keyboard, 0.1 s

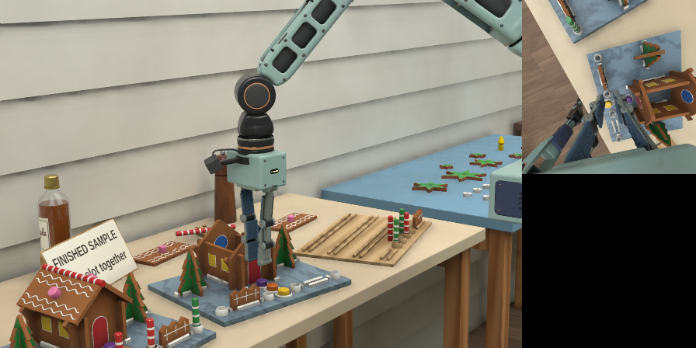R -18 445 1380, -1 100 0, -65 -1 76, 22. Base. Camera 549, -1 22 98, 100 3 0

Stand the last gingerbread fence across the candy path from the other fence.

> d15 r2 w19 q1
